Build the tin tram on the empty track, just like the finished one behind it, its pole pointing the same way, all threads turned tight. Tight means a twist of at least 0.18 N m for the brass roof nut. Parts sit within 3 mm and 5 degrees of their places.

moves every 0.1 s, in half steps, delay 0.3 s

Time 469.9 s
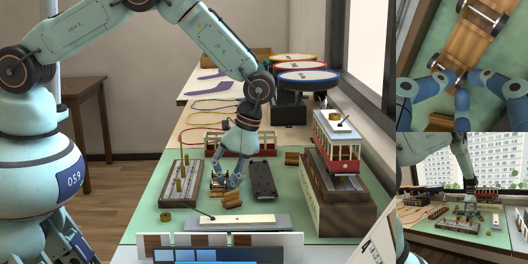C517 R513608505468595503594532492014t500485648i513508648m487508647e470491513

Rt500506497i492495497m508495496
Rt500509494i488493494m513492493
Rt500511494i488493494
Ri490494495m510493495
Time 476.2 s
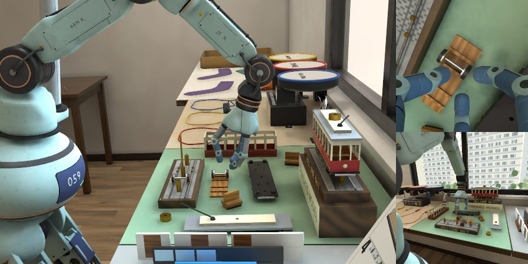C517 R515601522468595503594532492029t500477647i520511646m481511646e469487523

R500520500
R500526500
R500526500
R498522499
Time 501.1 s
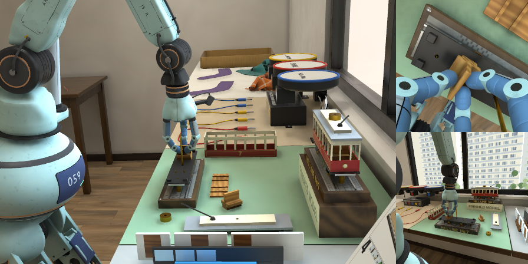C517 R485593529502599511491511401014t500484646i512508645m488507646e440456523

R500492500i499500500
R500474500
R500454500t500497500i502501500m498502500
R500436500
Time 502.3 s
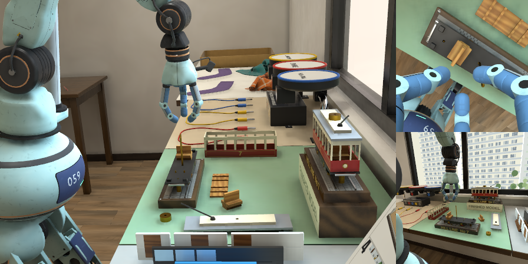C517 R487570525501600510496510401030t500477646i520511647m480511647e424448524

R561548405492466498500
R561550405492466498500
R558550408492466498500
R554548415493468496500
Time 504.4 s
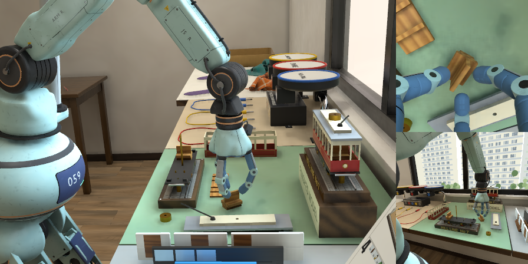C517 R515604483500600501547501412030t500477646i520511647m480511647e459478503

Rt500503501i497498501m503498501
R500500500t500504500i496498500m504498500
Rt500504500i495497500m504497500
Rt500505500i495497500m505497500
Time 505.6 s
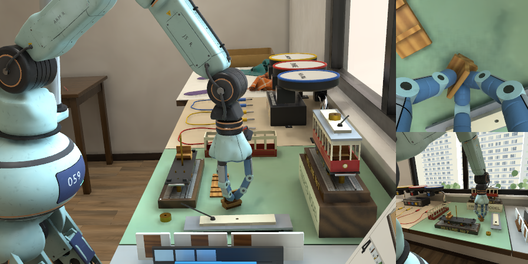C517 R515606483500600500547500412006t500484647i508505647m493504647e460480503

R500498500i490492493
R500488500
R500476500i490492493
R500464500
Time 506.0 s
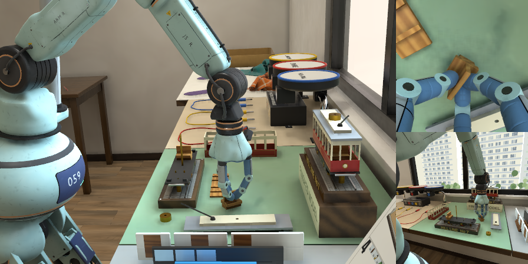C517 R515606483500600500547500412003t500487647i506505646m494504646e460480503

R500454500t500509496
R498442499499496502500
R495440503499488502500
R489456509500470500500
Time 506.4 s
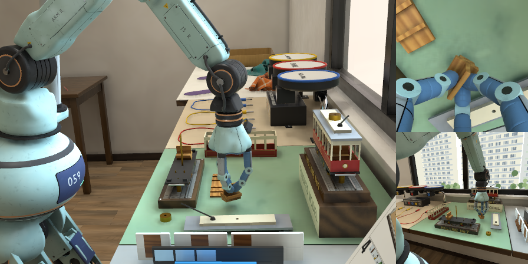C517 R515600483501600500547500412002t500487647i505505646m494504646e458477504

R482474514502454501500
R472486517502436501500
R467490522500422500500
R464490526499414502500
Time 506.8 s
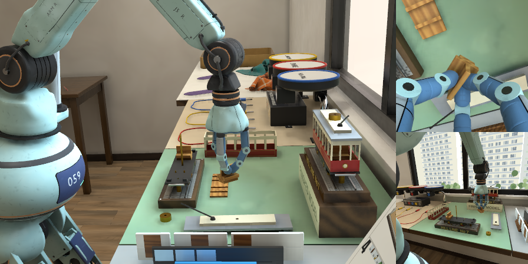C517 R513590484500600500560499420002t500487647i505505646m494504646e453470506

R464490527499412502500
R464492527500412500500
R462492525500410500500
R462490525499410502500
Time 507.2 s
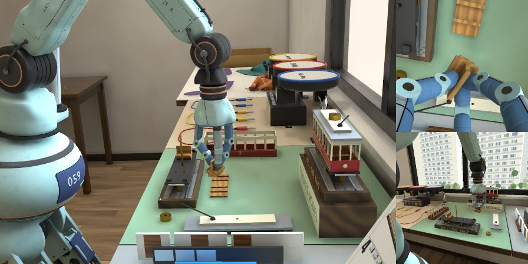C517 R505587489500600500594500467002t500487647i505504646m494504646e448465509

R462490527499408502500
R462490527501410502500
R462490525502410501500
R464492526500410500500
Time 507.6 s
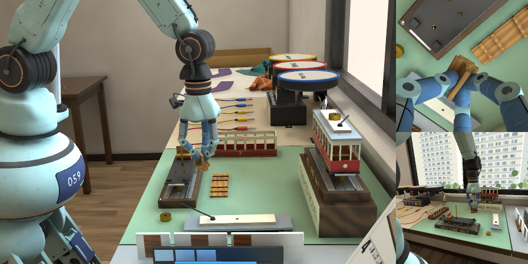C517 R497585495500600499595500533002t500487647i505504646m494504646e443460512

R464492526500412500500
R469492523499424502500
R472492517499436502500
R480496513501452502500
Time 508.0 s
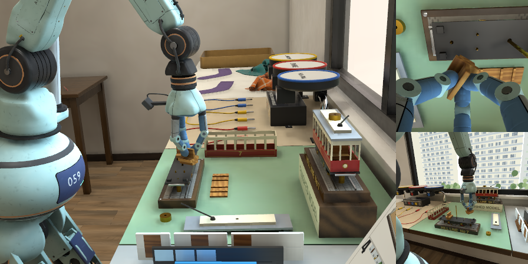C517 R489584500501600500553500585002t500487647i505504646m494504646e437455515

R487502509502470501500
R494512507500484500500
R498520506
R501524511
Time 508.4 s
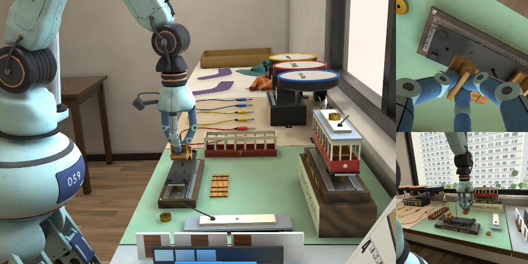C517 R484582504500600500513500599002t500487647i505504646m494504646e432452517

R502522515
R501514511
hold
hold
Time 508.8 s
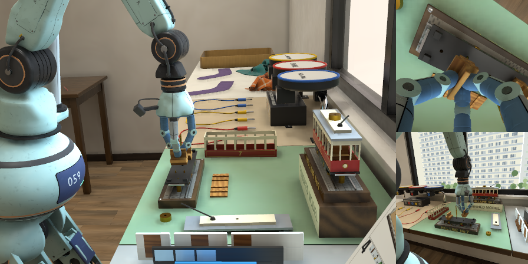C517 R483587505500600500509500600002t500487647i505504646m494504646e434453517

hold
R499508502498498501500
R499516504495496505500
R499520502
R500518500497498503500
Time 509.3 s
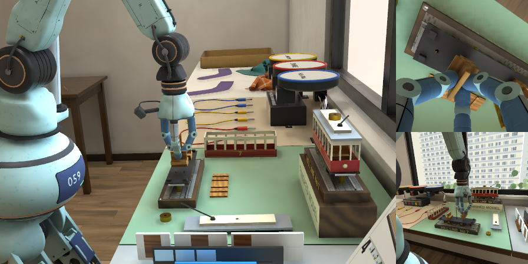C517 R483588506500600500509500600002t500487647i505504646m494504646e436454517

R500514500
R500512500
hold
R500502500
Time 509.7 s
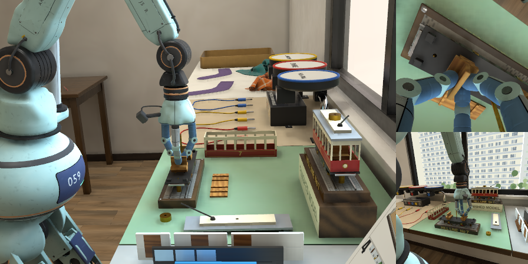C517 R483591507497600497507503600002t500487647i505504646m494504646e439456518

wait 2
Rt500507497i492494495m508495496
Rt500502499i497498499m503498499
Rt500499500i501501500m499501500
Rt500497500i503501500m497501500
Rt500495500i504502500m496502500
Rt500491500i510505500m491504500
Rt500494500i510504500m492504500
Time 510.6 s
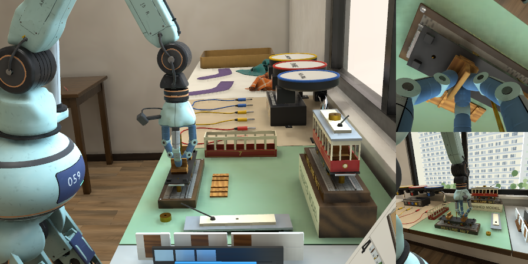C517 R483593507497600497507504600004t500486647i506505647m493505647e440457517

Rt500499499
Ri504501500
hold
R500498500t500501500
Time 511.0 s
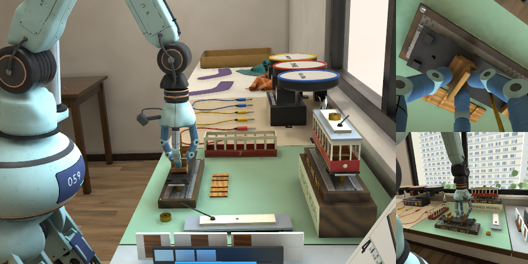C517 R483593507497600497507504600020t500478647i514509646m486508646e441457517

R500490500
R500478500t500494500i506503500m494504500
R500464500t500481500i516509500m483509500
R500456500t500471500i525515500m474515500
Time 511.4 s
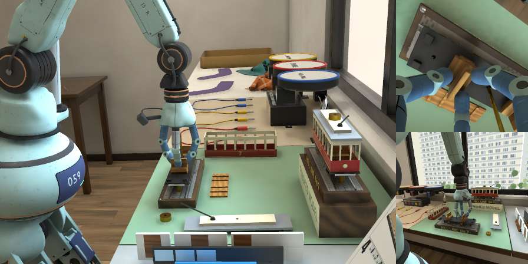C517 R483593507497600497507504600023t500480646i517510646m483510646e440457517

R502444501t500470500i526515500m473515500
R502436501
R503432503t500491500
R506438510
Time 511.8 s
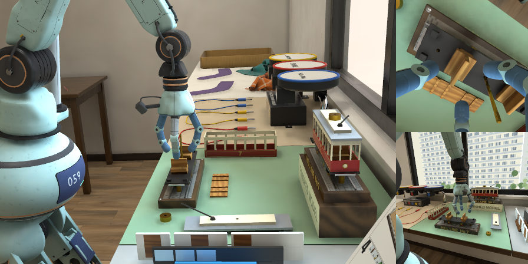C517 R483585507497600497507504600065t500458647i535520647m465520647e435454519

R513454520m499501500
R521472530500502500500i501501500
R530492543
R539508556502502499500
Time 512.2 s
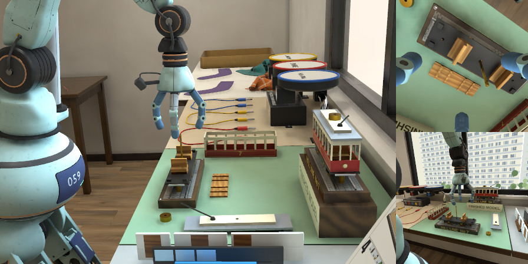C517 R484571508497600497506504600095t500444647i548527647m452528646e426448521

R544520566
R547524571
R549524573
R549524573502502499500
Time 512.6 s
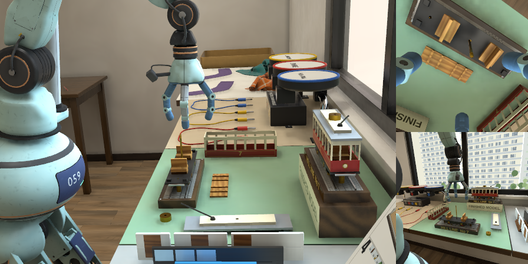C517 R491570519498600497508503600096t500444647i548528647m452528647e427449523

R549524573
R549524573503502497500
R551524574
R551524574
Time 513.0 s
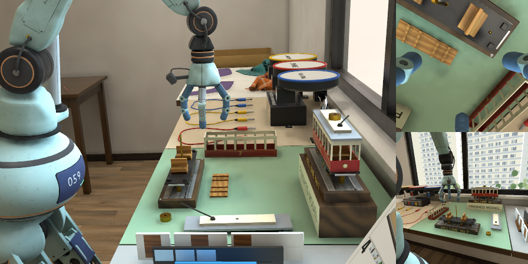C517 R501575535498600498509503600096t500444647i548528647m452528647e437454528

R549526573502502499500
R547526573
R547524573503502497500
R547524571
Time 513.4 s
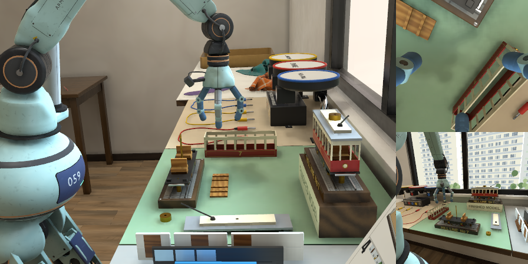C517 R512580551498600498510502600096t500444647i548528647m452528647e447462535

R543522561
R536520551
R525522538
R514528525502502499500
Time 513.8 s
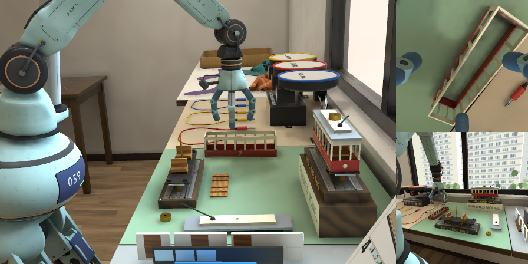C517 R522585566499600499511501599096t500444647i548528647m452528647e455471543

R508526510
R502520501
R501510498
hold
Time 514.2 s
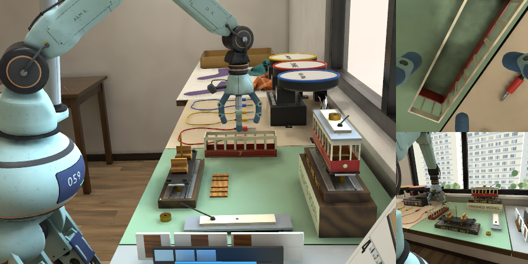C517 R526591574499600500512500599096t500444647i548528647m452528647e461478548

hold
R498514499
R498528499498498499500t500504500i496498500m504498500
R498530499i495497500m505497500
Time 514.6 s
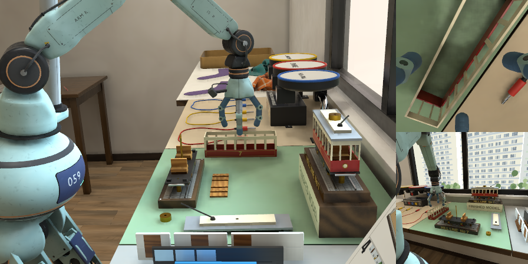C517 R527592573500600501512500599096t500444647i548528647m452528647e462479548

R499522502t500504500i496498500m504498500
R500512500t500510500i490494500m510494500
Rt500511500i490494500m510494500
Rt500511500i491494500m509495500
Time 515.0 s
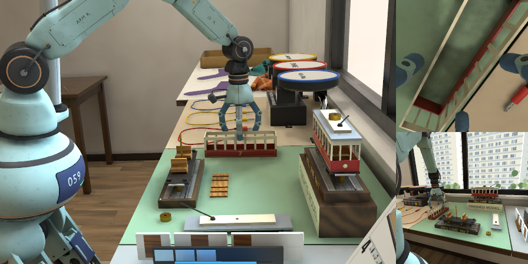C517 R526597573500600500511500599088t500447647i545526647m455526647e463481549

Rt500502499i498498499m502498499
Rt500505499i495495499m505495499
Rt500509498i492493498m508493498
R500490500
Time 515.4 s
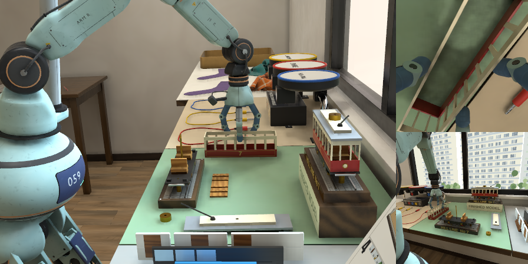C517 R526598573500600500511500599073t500454647i537523647m463523646e463482549

R500476500t500513498i492492498m508492498
R500464500
R498456499500502500500t500512499i495492499m505492499
R492456490500508500500m504491499
R485458479500518500500t500512498i492493498m508493498
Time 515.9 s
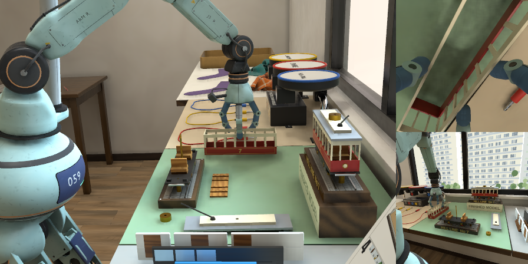C517 R526595573500600500511500599067t500454647i533521646m467521646e463481549

R474460464500530500500
R464460449500540500500
R455456436500550500500i495493498m505493498
R449450428500556500500
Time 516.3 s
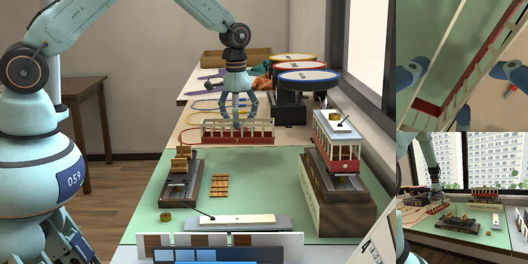C517 R525587571500600500518500598066t500454647i533521646m467521646e459475547

R447448428499558502500
R448450426499560502500i497492499m504492499
R448448424499560502500
R448448426499558502500
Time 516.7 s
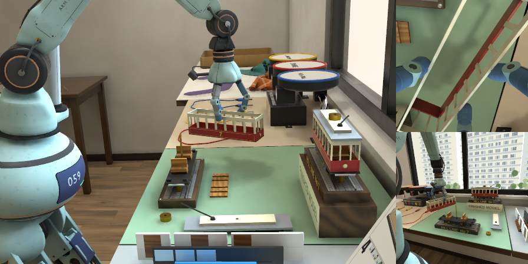C517 R514576556501600500555499583064t500454647i530521646m470521646e449463539

R446448425500560500500m503491498
R447450428500560500500
R447450428499558502500
R450452431499554502500
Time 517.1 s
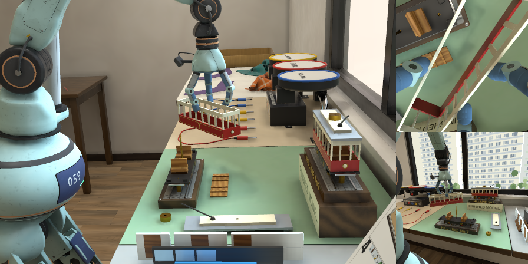C517 R503566540500600500586499551064t500454647i531521646m470521646e436453531

R458458439499548502500
R467468452498538501500i498491499m502492499
R474486464498528501500
R483504477499518502500
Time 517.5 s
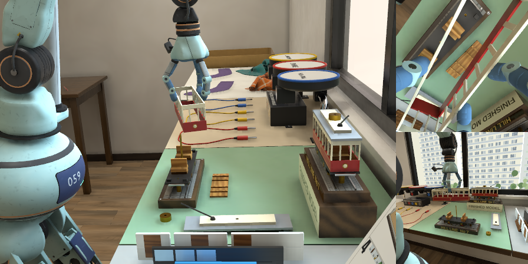C517 R492555525501600501599499511064t500454647i530521646m470521645e421446525

R492516490499510502500
R499524496
R500536500
R500550500
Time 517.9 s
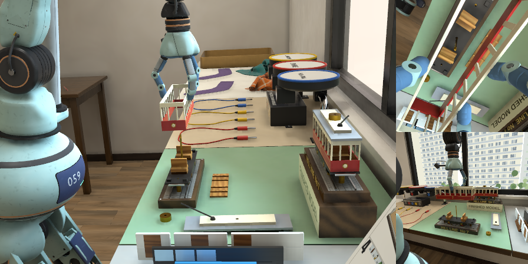C517 R487553518500600500600500492064t500454647i531520646m470521646e415444524

R500560500m501491499
R500562500
R500550500
R500534500
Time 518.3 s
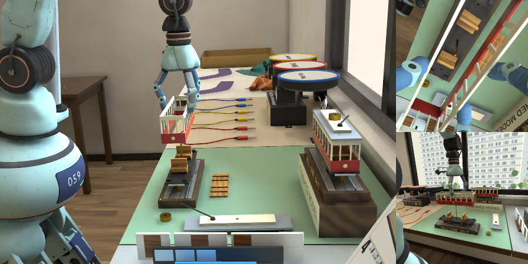C517 R487562517500600500600500491064t500453647i531520646m470521646e419446524

R498518499
Ri499492499
hold
hold
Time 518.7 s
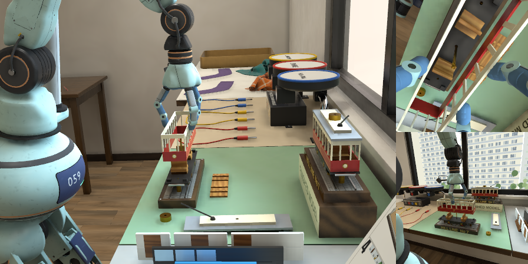C517 R487572517500600500600500491064t500453647i530520646m469520646e426449523

R502508501502500501500
R504520501
R502530501i500491499m501491499
R500536500
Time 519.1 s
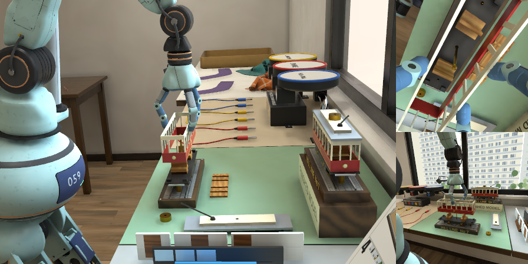C517 R487572517500600500600500491064t500453647i530520646m469520646e427449523

R500536500
R500530500
R500522500i495495498m506495498
R500516500
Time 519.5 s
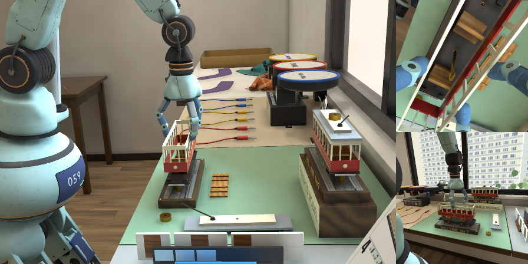C517 R487580517499600501600501491064t500453647i531520646m469520646e431451522

R500512500
R498508499
R500504500i496493499m504493499
hold
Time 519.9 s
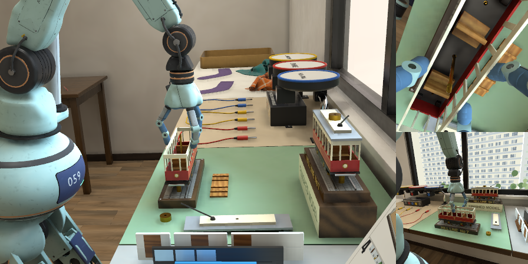C517 R487584517499600501600501491063t500454647i530521646m470521645e435453522

hold
R500500500
Rt500509499i497494499m503495499
Rt500503500i499498500m501498500
Rt500499500i501501500m499501500
Rt500497500i503502500m497502500
Rt500495500i505502500m495502500
Rt500486499i519508500m481508500
Rt500490500i517506501m483506501
Rt500497500
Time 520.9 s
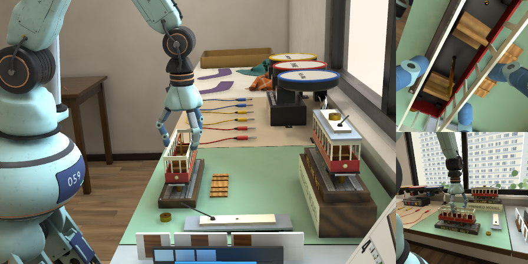C517 R487585517500600501600501491066t500452647i531522646m470522646e436454522

Ri504501500m495501500
Ri501500500
R500498500
R500482500
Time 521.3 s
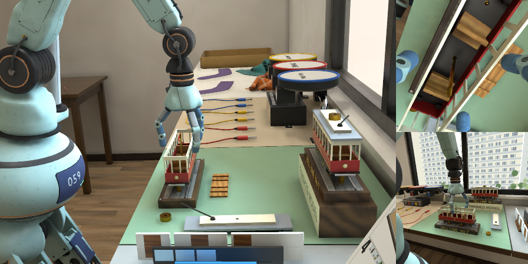C517 R487585517500600501600501491095t500441646i546528647m454528646e436454522

R500464500t500499500i501500500m499500500
R500450500
R503444497502502501500
R506458485502510501500
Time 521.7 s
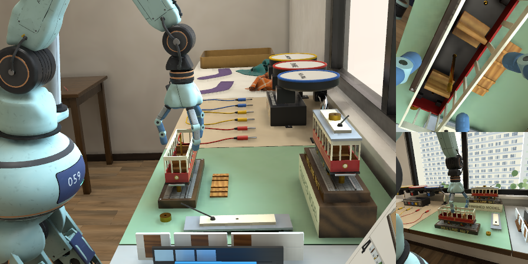C517 R488582517500600501600500491096t500444647i548528647m452529646e435453522

R512480472500520500500
R523496452500534500500
R530506436500546500500
R537512417500560500500
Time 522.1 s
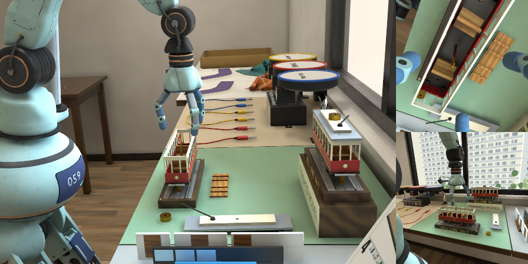C517 R488573516500600501599501488097t500443647i549528647m451528646e428449522

R543512402499570502500
R548514393498576501500
R549514387498582499500
R550514385498582499500
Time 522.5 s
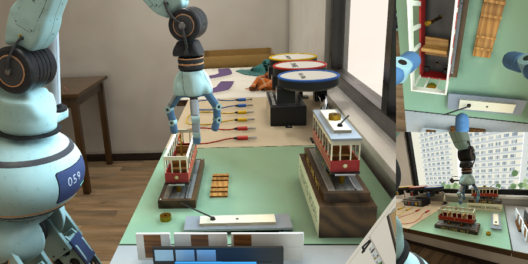C517 R495574500500600502587501450097t500443647i549528647m451528646e433453517

R549516387498580499500
R547524397498574499500
R540534413498564499500
R530558434498548499500
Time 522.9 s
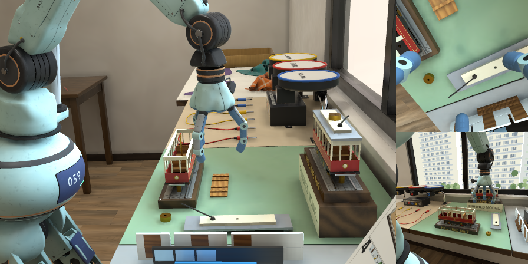C517 R507577476500600502543502410097t500443647i549528647m451528646e443461506

R520580456498534499500
R511590476498518499500
R504586493498506499500
R500568500
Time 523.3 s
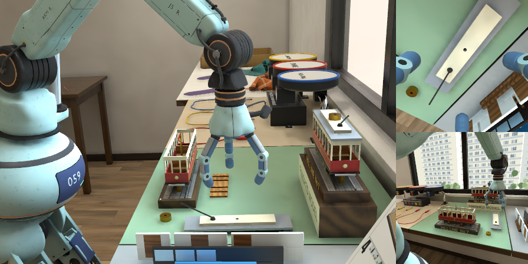C517 R515587459500600502501502400097t500443647i549528647m451528646e452474495

R499542502
R499520502
hold
hold
